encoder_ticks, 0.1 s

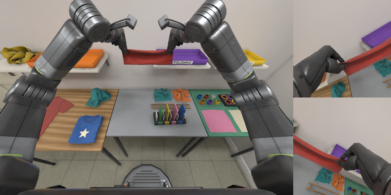R joints 80 29 -46 105 39 -93 53, 559 -108 512, 37 14 -92, 93 0 37, 0, tips 15 39 125, 16 53 126, 7 45 63, -10 42 56, -22 41 51. L joints 84 30 -52 104 42 -90 57, 560 103 512, 37 -14 -92, -93 0 -38, 0, tips 15 -37 125, 17 -52 126, 7 -45 63, -10 -43 56, -22 -42 51. Torso joints 392. Base. Head 0 47. Camera 73 1 703, 68 0 -73, 0 -100 0
2960,2374,1523,3243,2493,987,2654,0,15,39,125,16,53,126,7,45,63,-10,42,56,-22,41,51,3005,2395,1458,3237,2526,1021,2696,0,15,-37,125,17,-52,126,7,-45,63,-10,-43,56,-22,-42,51,392,0,0,2048,2047,2584

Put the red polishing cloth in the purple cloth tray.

2962,2372,1522,3245,2492,985,2656,0,16,55,119,19,37,120,7,45,62,-11,42,56,-21,41,51,3005,2397,1459,3240,2527,1020,2696,0,17,-52,120,19,-37,120,7,-45,63,-10,-43,56,-22,-42,51,392,26,-51,2048,2047,2584
